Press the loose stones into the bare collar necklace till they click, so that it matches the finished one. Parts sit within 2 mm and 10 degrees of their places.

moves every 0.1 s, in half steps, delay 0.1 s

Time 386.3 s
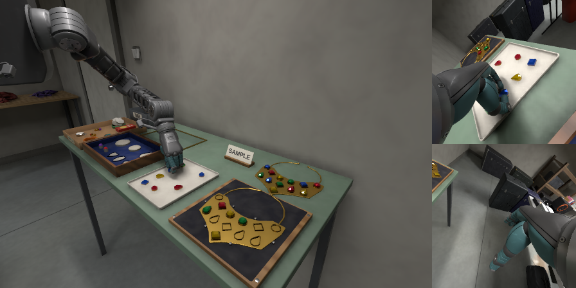C522 R381547350501600500544500410096t515488623i521606624m504606625r487607622e298554364 L459596420500600500452500588008t517469606i518436608m506456574r490460566e393530511

Lt500503500i501505500
Lt500504500i500505500
Lt500499499i500501499
Lt500495498i500502498m500500498r500500499
L501496499m500500497r500500497
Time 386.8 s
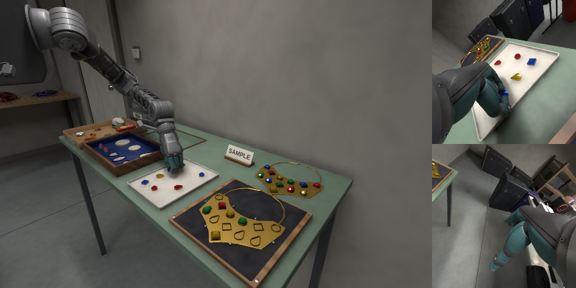C522 R381547350501600500544500410096t515488623i521606624m504606625r487607622e298554364 L459597420500600500452500587007t517471606i518442607m506456574r490460566e393530511

L506480492i501503499
L511462480500498500500i501505498m500500497r500500497
L521462462500494500500t500497499i501506498m500500497r500500497
L534474444501492499500t501496499i501507497m500500497
L546486424500490500500t500495498i501508496m500500497r500500497
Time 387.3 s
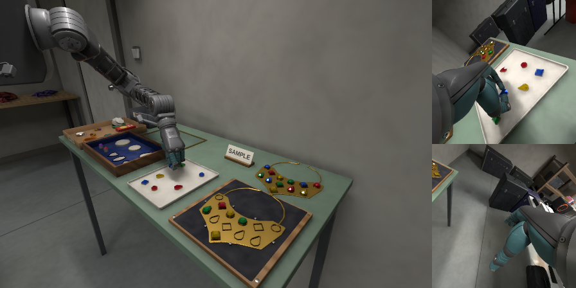C522 R381547350501600500544500410096t515488623i521606624m504606625r487607622e298554364 L462590414500600500449500586005t517468606i518441608m506456569r490460561e396532509

L554492410500488500500
L558496406500486500500t500494496m500500497r500499497
L557500404500486500500
L557500404500486500500m500500497r500499498
L557500404500486497500
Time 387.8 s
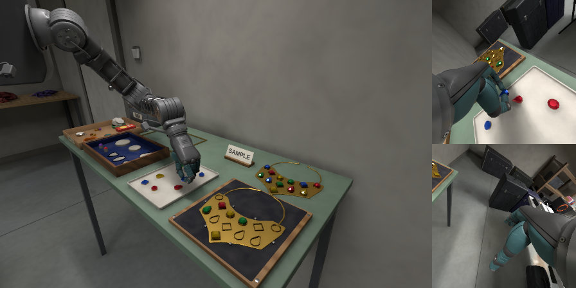C522 R381547350501600500544500410096t515488623i521606624m504606625r487607622e298554364 L477588390499600500439500579004t518468607i518441608m506456565r490459558e414543489

L557500404500486497500t500494497i501507497m500499498r500499499
L556500406500488500500
L554500410500488500500
L550502420499488499500i501508496r499499499
L539504437499492499500
